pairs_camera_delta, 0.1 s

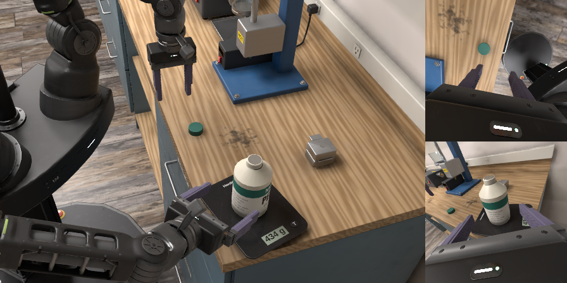R 33 127 998, 55 -26 80, 80 43 -41, 110. L -100 -128 1243, -2 70 71, -95 20 -23, 65. Camera 919, 2 -70 -71

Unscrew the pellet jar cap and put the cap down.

done
